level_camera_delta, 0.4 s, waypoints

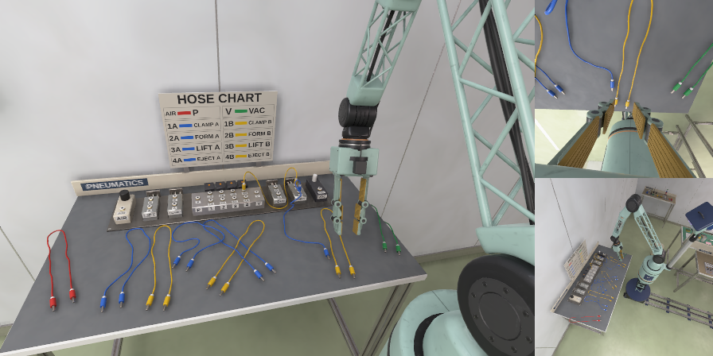R 277 597 641, 1 91 -42, 100 2 7, 45. Base. Camera 721, 3 56 83, 100 -5 0

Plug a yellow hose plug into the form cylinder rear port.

R518545462460504497500
